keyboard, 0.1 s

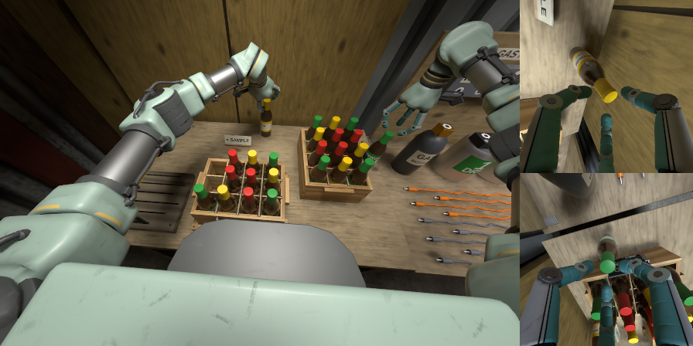R 473 402 477, 0 100 0, -76 0 -65, 42, tips 0 -29 146, 25 14 147, -25 15 147. L 21 417 661, 18 82 55, -69 -29 66, 49, tips 0 33 146, 29 -16 147, -28 -16 146. Base. Camera 627, 0 82 57, 100 0 0

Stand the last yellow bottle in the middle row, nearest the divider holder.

L> d2 f5 w3
